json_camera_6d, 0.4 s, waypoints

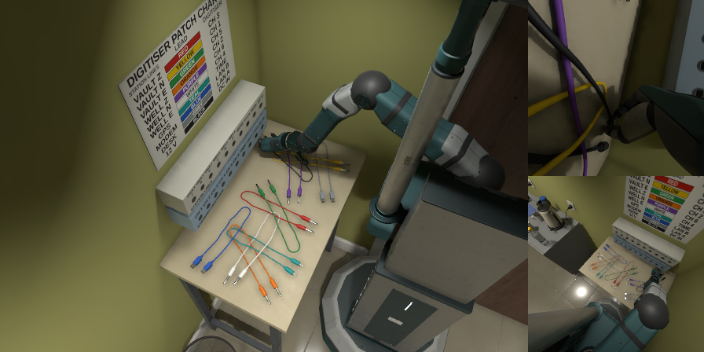R 15 -134 1483, -11 -27 96, -98 17 -7, 1, tips 15 36 124, 16 60 125, 6 44 71. Base. Camera 2004, -4 -57 -82
{"arm": {"position": [0.015, -0.134, 1.483], "rotation": [0.143, 0.948, 0.285, -0.983, 0.169, -0.070], "gripper": 0.001, "thumb": [0.015, 0.036, 0.124], "index": [0.016, 0.060, 0.125], "middle": [0.006, 0.044, 0.071]}, "base": [0.000, 0.000, 0.000]}

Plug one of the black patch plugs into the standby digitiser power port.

{"arm": {"position": [0.015, -0.134, 1.483], "rotation": [0.144, 0.948, 0.284, -0.983, 0.171, -0.071], "gripper": 0.004, "thumb": [0.015, 0.033, 0.124], "index": [0.016, 0.062, 0.125], "middle": [0.006, 0.044, 0.072]}, "base": [0.000, 0.000, 0.000]}
